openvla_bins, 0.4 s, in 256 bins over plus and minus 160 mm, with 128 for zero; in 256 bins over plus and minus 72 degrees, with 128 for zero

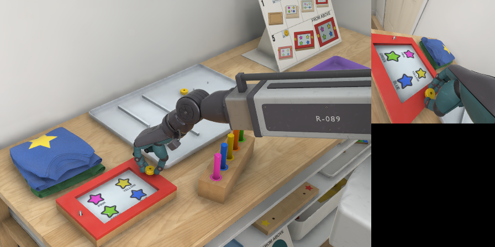R -90 113 1226, -1 83 56, -93 -21 30, 19, tips 16 29 122, 24 64 122, 6 63 123, -8 28 67, -16 30 58. Base. Camera 842, 3 -83 -56

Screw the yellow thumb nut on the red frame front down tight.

130 128 129 127 184 166 13 128 128 128 128 128 128 128 128 128 128 128 128 128 128 128 128 128 128
